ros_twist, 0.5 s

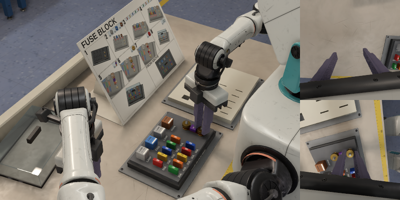R 339 -83 45, 0 0 -100, -96 28 0, 23. L 391 334 146, 0 -1 -100, 32 -95 0, 80. Base. Camera -100 726 953, 46 -59 -66, -79 -62 0

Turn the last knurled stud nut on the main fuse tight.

right_twist: {linear: {x: 0.000, y: 0.000, z: 0.000}, angular: {x: 0.00, y: 0.00, z: -0.89}}
right_gripper: {position: 0.000}
left_twist: {linear: {x: 0.000, y: 0.000, z: 0.000}, angular: {x: 0.00, y: 0.00, z: 0.00}}
left_gripper: {position: 0.080}
cmd_vel: {linear: {x: 0.000, y: 0.000}, angular: {z: 0.000}}
